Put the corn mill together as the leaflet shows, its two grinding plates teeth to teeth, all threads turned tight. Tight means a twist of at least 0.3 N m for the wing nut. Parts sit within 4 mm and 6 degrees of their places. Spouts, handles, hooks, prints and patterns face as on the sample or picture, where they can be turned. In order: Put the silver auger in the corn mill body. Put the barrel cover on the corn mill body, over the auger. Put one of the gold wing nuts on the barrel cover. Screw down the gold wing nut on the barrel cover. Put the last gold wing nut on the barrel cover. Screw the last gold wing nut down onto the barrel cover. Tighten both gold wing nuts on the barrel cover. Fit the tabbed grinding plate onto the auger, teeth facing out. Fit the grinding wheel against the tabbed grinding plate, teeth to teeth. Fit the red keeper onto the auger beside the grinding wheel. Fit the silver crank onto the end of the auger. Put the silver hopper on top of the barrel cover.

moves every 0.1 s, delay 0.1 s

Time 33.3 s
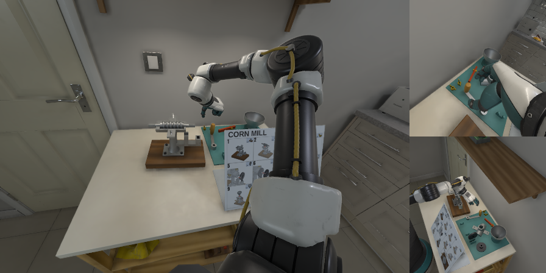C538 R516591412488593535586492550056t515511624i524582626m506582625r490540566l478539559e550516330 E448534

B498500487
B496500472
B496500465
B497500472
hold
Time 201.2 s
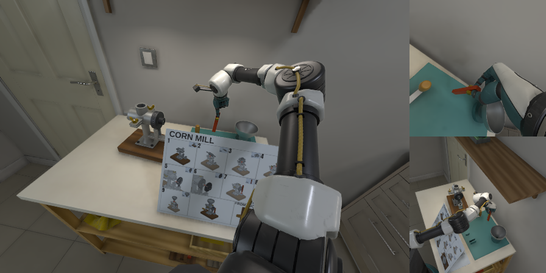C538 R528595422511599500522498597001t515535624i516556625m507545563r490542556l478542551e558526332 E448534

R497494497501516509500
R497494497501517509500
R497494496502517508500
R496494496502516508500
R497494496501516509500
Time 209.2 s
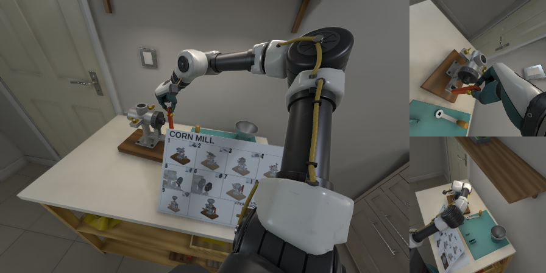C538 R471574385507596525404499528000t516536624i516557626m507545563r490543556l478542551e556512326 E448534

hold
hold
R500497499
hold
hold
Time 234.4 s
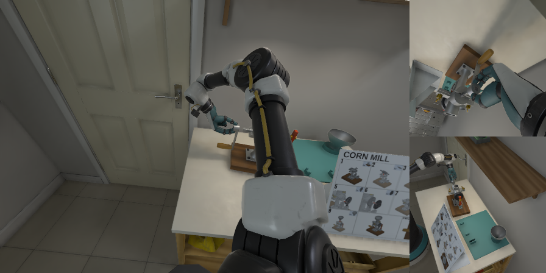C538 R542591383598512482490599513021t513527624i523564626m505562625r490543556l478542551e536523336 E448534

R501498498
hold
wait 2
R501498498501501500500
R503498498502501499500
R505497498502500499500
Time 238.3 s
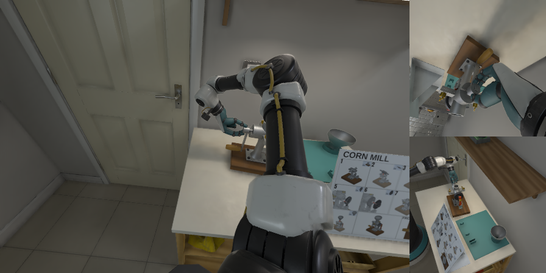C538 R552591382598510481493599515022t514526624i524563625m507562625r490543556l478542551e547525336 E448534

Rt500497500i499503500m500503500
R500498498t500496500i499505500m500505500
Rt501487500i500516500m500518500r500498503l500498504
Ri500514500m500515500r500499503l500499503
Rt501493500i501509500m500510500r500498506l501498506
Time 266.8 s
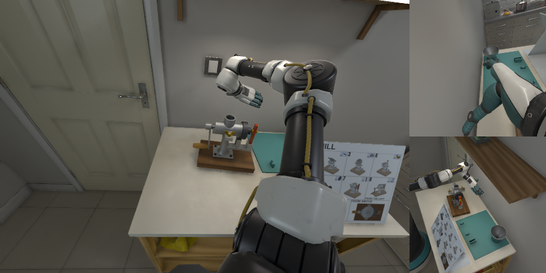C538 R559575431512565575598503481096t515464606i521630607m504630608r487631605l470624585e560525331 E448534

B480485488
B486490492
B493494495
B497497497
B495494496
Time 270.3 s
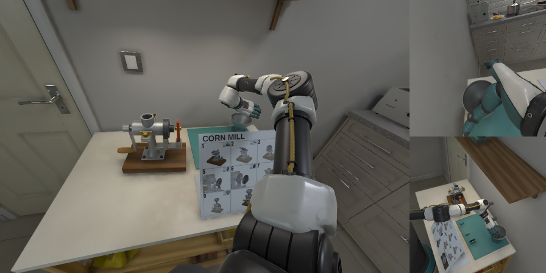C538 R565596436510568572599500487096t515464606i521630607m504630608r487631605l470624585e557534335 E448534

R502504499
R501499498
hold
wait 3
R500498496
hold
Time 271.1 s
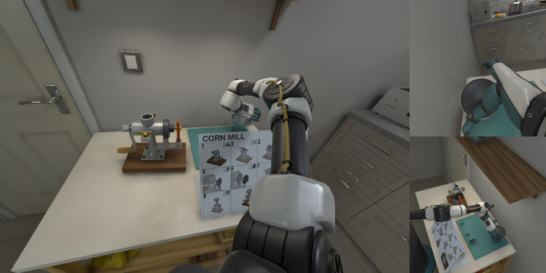C538 R566599437509569572599500487096t515464606i521630607m504630608r487631605l470624585e557534336 E448534

hold
hold
R501501498
R500506497
R500512497
R499516497
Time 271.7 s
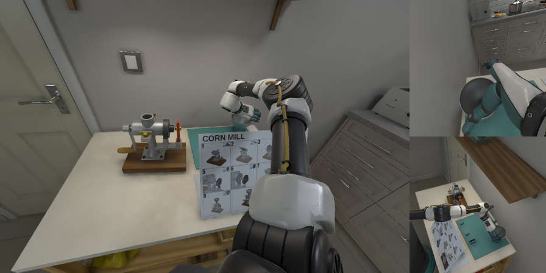C538 R566602436509569572599500487096t515464606i521630607m504630608r487631605l470624585e555535337 E448534

R500516497
R500513497
R500509497
R500505497
hold
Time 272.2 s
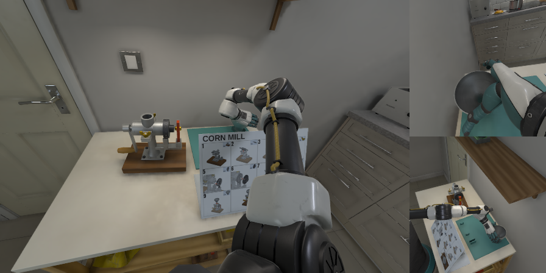C538 R566610436509569572599500487096t515464606i521630607m504630608r487631605l470624585e552538338 E448534

hold
hold
Rt500505505i500494505m500495504r500494505l502495506
hold
Ri500494505m500495504l502495505
Rt500502503i500494505m500495504r500495504l501495505
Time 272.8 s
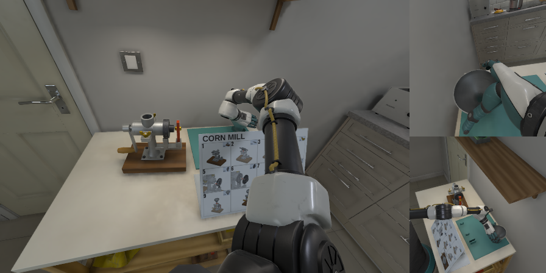C538 R566610436509569572599500487096t515468610i521625612m504626612r488626609l471620590e552538338 E448534

Rt500502502i500494504m500496504r500495504l501496504
Rt500503503i500494505m500496504r500495504l500496503
Rt500504502i500494504m500495504r500495504l500495504
Rt500504502i500494504m500494504r500495504l500495504
Rt500504502i500492504m500494503r500494504l500496504
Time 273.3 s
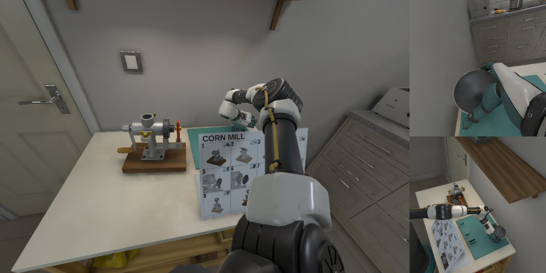C538 R566610436509569572599500487096t515472614i521616618m504619618r488619615l472613596e552538338 E448534

Rt500505503i500498501m500495503r500494504l500495504
Rm500495503r500494503
Rt500499499m500496503r500494503l500492505
Rt500499500i500498501m499500500l500498501
Rt500508503i499493503m500498500
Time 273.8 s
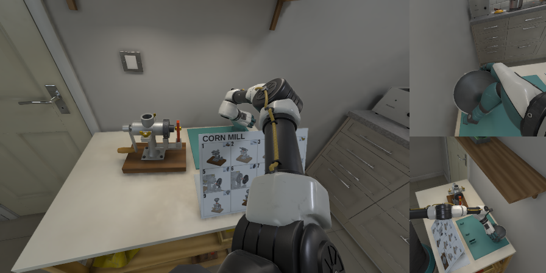C538 R566610436510569572599500487096t515475616i521614619m504613622r488609620l472602603e552538338 E448534

Rt500518507i499490504m500496500
Rt500523507i499487504m500494501
Rt500519505i499486504m500493501r500496501
Rt499518504i499483505m500490502l499503499
Rt498516504i499482506
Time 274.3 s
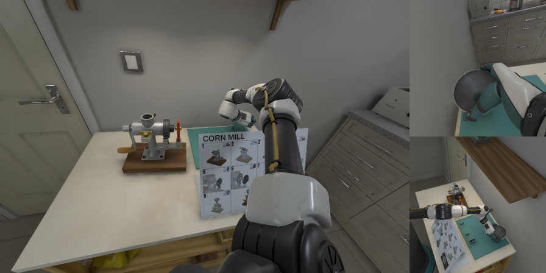C538 R566610436509569572599500487096t517483620i521615619m504615621r487608621l472603603e552538338 E448534

Rt496515503
hold
R501496498
R501493498
R501486497t496515503i500481506m501489502r501496501
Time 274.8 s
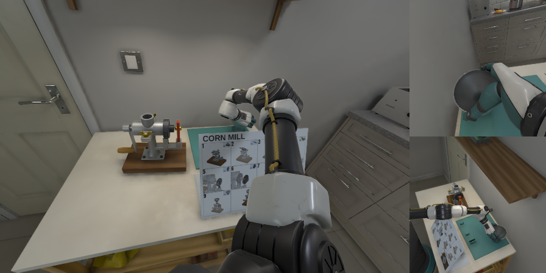C538 R566610436509569572599500487096t515483620i521615619m504615621r487608621l472605602e552538338 E448534

R500477497500500500500
R497472494500502501500
R493470490501506502500
R488473485501511504500t498514503i498481506m500488503
R482478480502516507500
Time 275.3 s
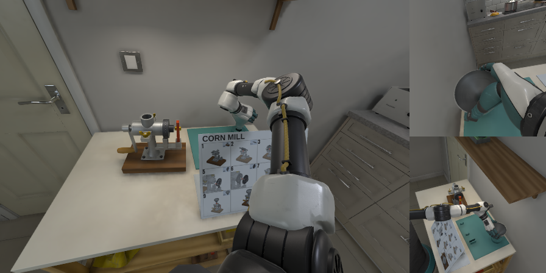C538 R562597432515569571597505475096t514483620i522615619m504615621r487608621l472605602e555532336 E448534

R477482476502520509500
R475484473502522510500t499513503r502495501
R474484472502524511500
R473485471503524511500
R473485471503524510500
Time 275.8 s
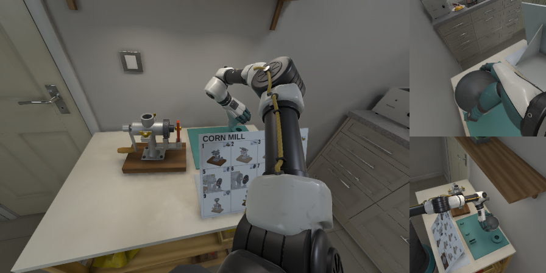C538 R551590419529570565578522442096t514482620i522614620m504614622r487608620l472605602e545525336 E448534

R473485471502524510500t500512503r502497501
R472485472502524511500
R472485473503525511500
R472485473502525510500
R472484473502524510500t500512503i498481506r502495501
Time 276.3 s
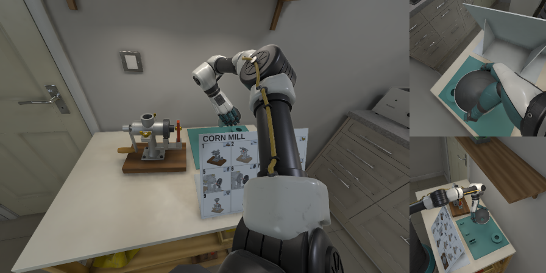C538 R536583405543574552540536416096t514482620i522614620m504614622r487608621l472605602e537520335 E448534

R472484474502524510500
R472484475502525510500
R472484476502525510500r502497502
R472483477502525510500
R472482478501525510500r502496501
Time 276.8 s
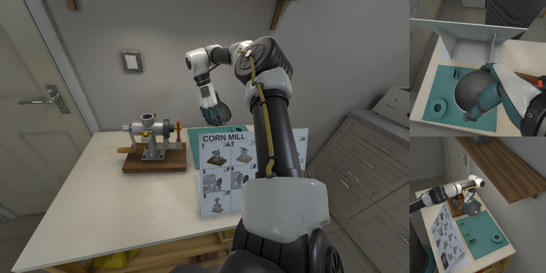C538 R521576392549581533492542410096t515482620i522614620m504614622r487608621l472605602e534517334 E448534

R472482479500525510500i498480506r502493502
R471481480500525509500
R472480481499525509500
R472479483499525509500
R472478484498525508500
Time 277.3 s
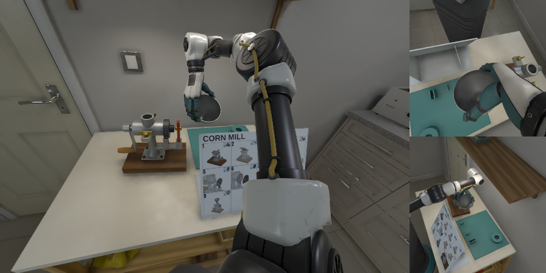C538 R505567382545589509446536424096t516481620i521614620m504614622r487607622l472605602e535514332 E448534

R472477485497525508500
R472477486497525508500t496513503m501489502
R472477487496525508500
R471478488496525508500
R470480489495525507500
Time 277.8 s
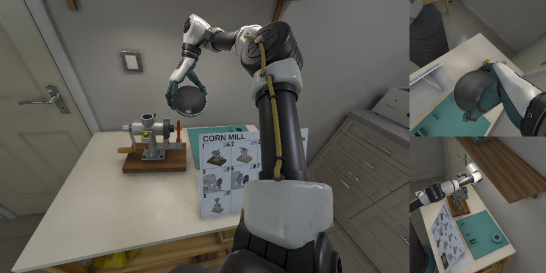C538 R489556375531594485413522455096t516481620i522614620m504613622r487607622l472605602e536511330 E448534

R470480490494525507500
R469483491494524507500
R468485492493524507500
R468488493492524507500
R467491495492524507500
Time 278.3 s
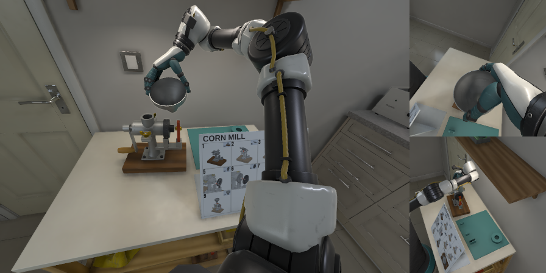C538 R471549370507593463400507497096t515481620i522614620m504613622r487607622l472605602e539508328 E448534

R467495495492524506500
R466498496491523506500
R470501497492520506500
R476503497494516504500
R484502497496511503500
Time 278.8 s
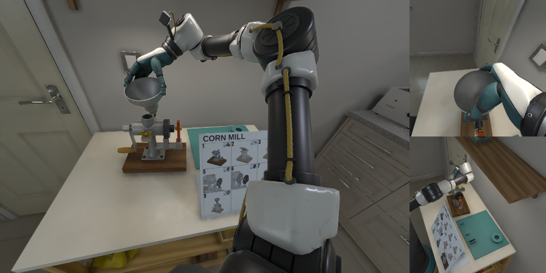C538 R454549369482585451406500535096t515481620i522614620m504613622r487607622l472605602e540507327 E448534

R492500498498506502500
Ri498479506r503494501
R500498498
R500498498
hold
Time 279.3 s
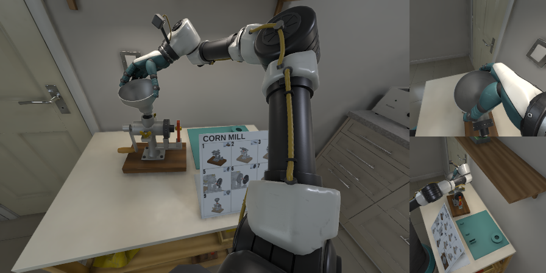C538 R451549368478584451408499540096t515481620i522613620m504613622r488607621l472605602e540507327 E448534

hold
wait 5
R500499499
R500500500498500501500
R500502500497500501500
R500503499497500500500
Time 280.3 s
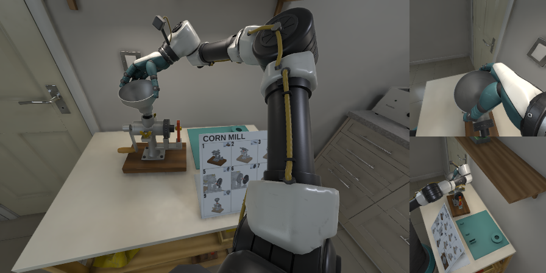C538 R451551369477583448408499539096t515481620i522613620m504613622r488607621l472605602e539508328 E448534

R500502499498500500500
R501501498497500501500
R501501499496500502500
R502500501495500503500
R502499503495500503500
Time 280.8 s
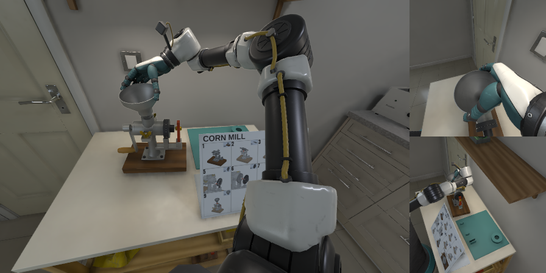C538 R451553369475578443408500539096t515481620i522613620m504613622r488607621l472605602e539510329 E448534

R503499504494500502500
R503499503494500502500
R503499504495500502500t499513503i497479506r503495502
R502499504495500502500
R502499503496500502500
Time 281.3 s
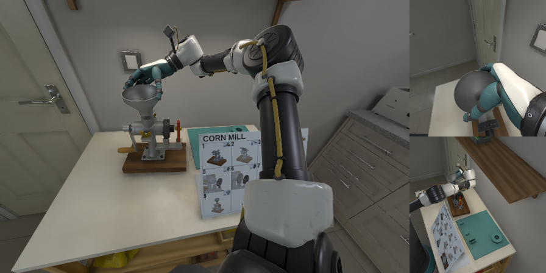C538 R452553372472570434408500539096t515481620i522613620m504613622r488607622l472605602e537514332 E448534

R502501502497500502500
R502501501497500502500
R502502500498500501500
R501502499499500500500
R501503499
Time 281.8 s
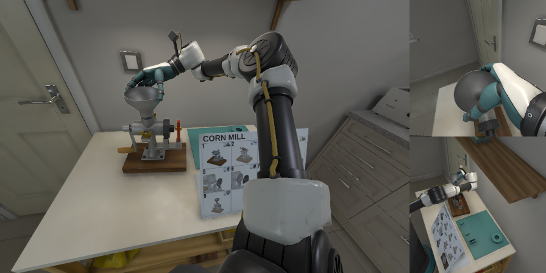C538 R453555373471567431408500539096t515481620i522613620m504613622r488607622l472605602e536516333 E448534

R500503498
R500502498
R500501498
R501500498
R501500498
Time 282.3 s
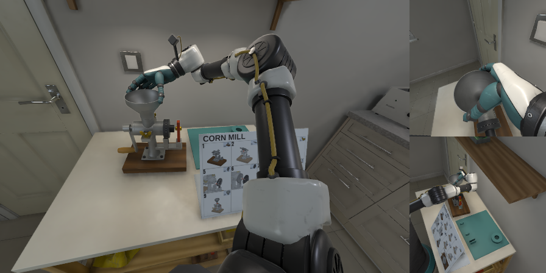C538 R453558373471567431408500539096t516481620i522613620m504613622r488607622l472605602e536517334 E448534

hold
hold
R500499498t499507502i498490503m500495501r501497501
Rt499500500i500499500m499500500r499500500
Rt500498499i500502499m500502499r500502499l500502498
R500499498t499496497i500504497m500504497r500504498l500504497
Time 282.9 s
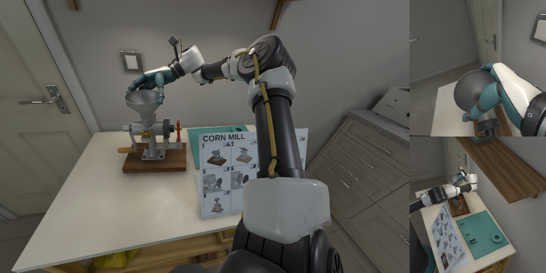C538 R453558373471567432408500539096t516479619i522615619m504615622r487608621l472605602e536517334 E448534

Rt499493495i500509493m500508493r501517489l500512491
Rt499485487i499515487m500512490r501519486l499514488
Rt497488489i499511491m500511491r500513490l499511490
Rt499494493i499505495r500507493
Rt500500499i500499500l499504496
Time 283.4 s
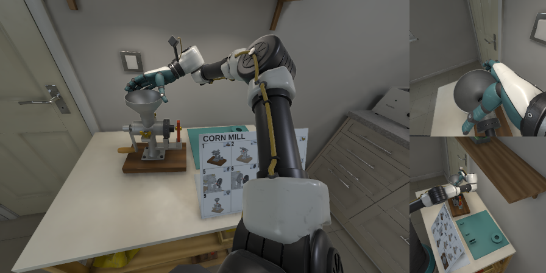C538 R453558373471567431408500539096t514464606i521629608m504628610r488627608l471618591e536517334 E448534

Rt501501501i500499501l499504496
R500497498l499504495
R500494498l499503496
R500490498
R501485498
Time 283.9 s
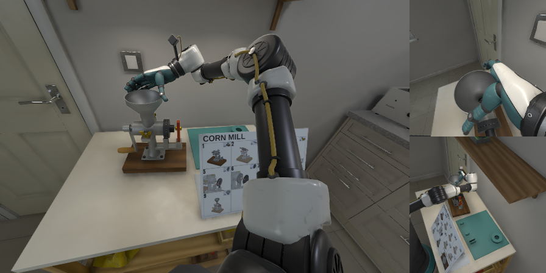C538 R453556373471567431408500539096t515465607i521628609m504629610r488629606l470621588e536516333 E448534

R501480499
R502477502
R504478506
R506481511
R507486514
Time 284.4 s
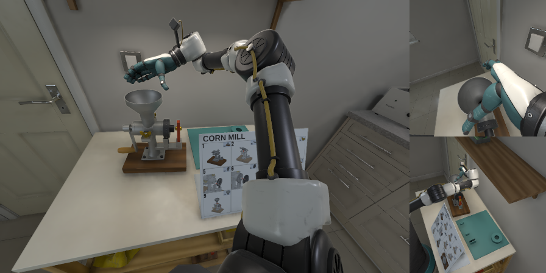C538 R454546377471567432408500539096t515465607i521628609m504629610r488629606l470621588e533516333 E448534

R507490515
R506494511
R503496505
R502497500
R501498498
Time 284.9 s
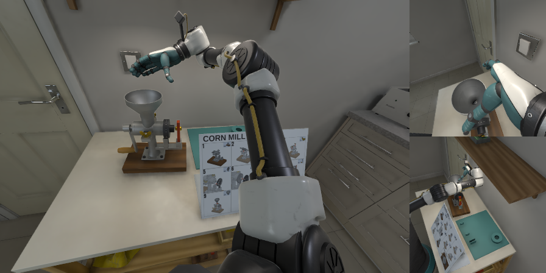C538 R457544383471567431408500539096t515465607i521628609m504629610r488629606l470621588e528520335 E448534

hold
hold
hold
hold
hold
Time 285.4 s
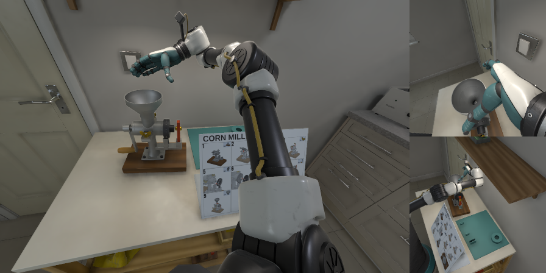C538 R457544383471567431408500539096t515465607i521628609m504629610r488629606l470621588e528520336 E448534

hold
hold
hold
hold
hold
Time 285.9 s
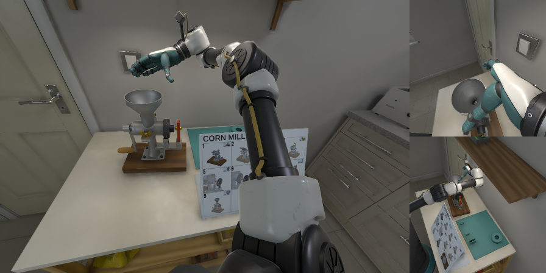C538 R457544383471567431408500539096t515465607i521628609m504629610r488629606l470621588e528520336 E448534

done
